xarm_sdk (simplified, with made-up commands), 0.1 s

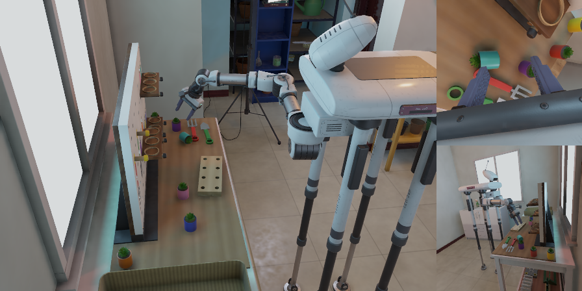R 684 -508 180, 44 -16 -88, 69 -58 44, 62. Base. Camera 679 1201 1116, -8 -83 -55, -100 9 0
arm.set_servo_cartesian([684.4, -507.7, 180.2, 153.4, -8.4, 54.3])
arm.set_gripper_position(482)
base.move(0.0, 0.0, 0.0)

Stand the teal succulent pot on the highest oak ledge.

arm.set_servo_cartesian([683.7, -504.5, 176.5, 156.0, -3.8, 61.5])
